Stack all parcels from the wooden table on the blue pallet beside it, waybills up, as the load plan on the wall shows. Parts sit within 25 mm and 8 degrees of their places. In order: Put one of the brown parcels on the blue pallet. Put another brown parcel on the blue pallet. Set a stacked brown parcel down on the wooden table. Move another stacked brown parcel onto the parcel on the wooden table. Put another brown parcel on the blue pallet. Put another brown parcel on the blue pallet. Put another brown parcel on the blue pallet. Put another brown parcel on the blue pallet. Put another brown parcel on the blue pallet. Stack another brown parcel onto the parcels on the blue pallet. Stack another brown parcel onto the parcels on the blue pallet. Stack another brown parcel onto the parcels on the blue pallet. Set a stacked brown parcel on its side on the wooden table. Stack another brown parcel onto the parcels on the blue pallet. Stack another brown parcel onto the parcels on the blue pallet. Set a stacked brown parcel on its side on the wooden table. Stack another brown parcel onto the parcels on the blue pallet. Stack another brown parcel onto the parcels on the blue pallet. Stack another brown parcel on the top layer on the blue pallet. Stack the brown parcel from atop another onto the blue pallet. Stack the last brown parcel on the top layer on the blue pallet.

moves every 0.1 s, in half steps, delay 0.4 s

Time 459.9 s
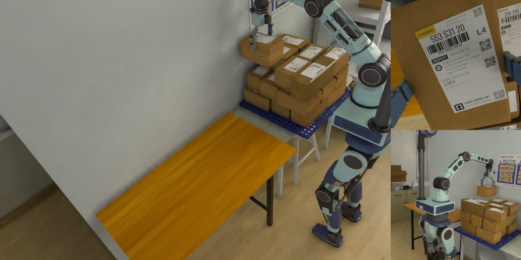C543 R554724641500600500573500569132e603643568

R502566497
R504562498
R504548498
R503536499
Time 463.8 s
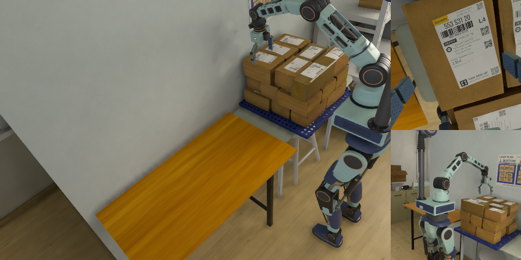C543 R554739635509599510570487570138e597643562

R466498399496488502500
R466498399495490501500
R466498399495490501500
R467498402497488501500
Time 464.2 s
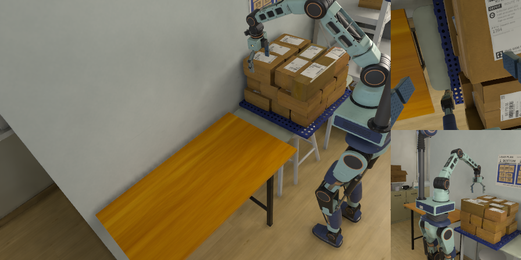C543 R547738614507599509565488575138e598636551

R467496402497488501500
R467496402495490501500
R465498401495490501500
R467498402496488502500e497494461
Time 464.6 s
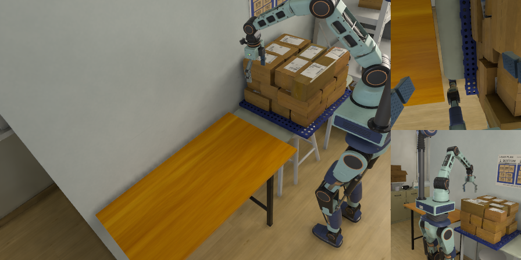C543 R539738592505600507558491581138e599631541

R466498399496488502500
R467498402497488501500
R467498402497490501500
R467498402496490502500
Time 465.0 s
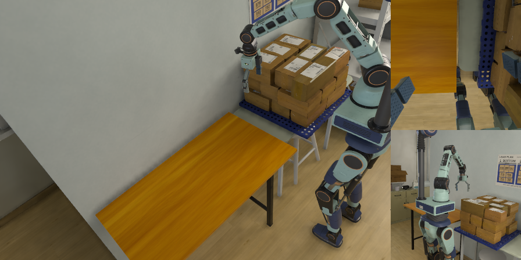C543 R532737571504600505551494586138e600628533

R468498400496488502500
R467498405496488502500
R467498402496488502500
R467498405497490501500
